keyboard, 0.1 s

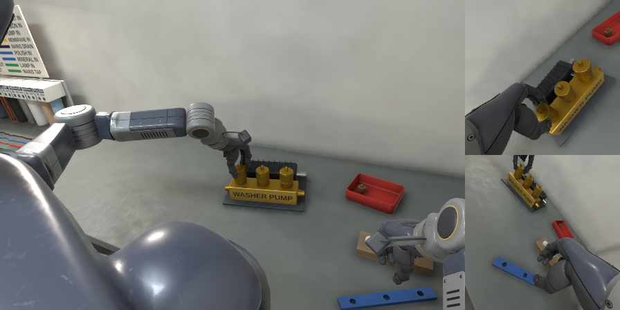R 247 499 374, 0 100 0, 0 0 100, 27, tips 15 26 124, 24 68 126, 6 68 125, -10 40 67, -21 39 60. L -33 491 732, 0 100 0, -53 -1 -85, 30, tips 15 -25 124, 24 -70 125, 6 -70 125, -10 -40 60, -21 -39 55. Base. Camera 594, -6 51 86, 99 11 0

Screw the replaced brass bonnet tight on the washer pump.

R> x1 L> a1 e10 x15 thumb 0 4 1 index 0 -2 0 middle 0 -2 0 ring 0 -1 -2 little -1 0 -1
